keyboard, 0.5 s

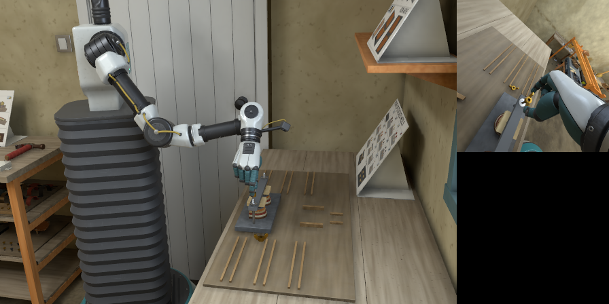R 53 541 1234, 0 100 0, -21 0 -98, 22, tips 15 21 125, 15 72 125, 7 45 63, -10 42 56, -22 42 51. Base. Camera 1486, -1 32 95, 100 4 0

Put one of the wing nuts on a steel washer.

> a1 f3 s1 e1 x15
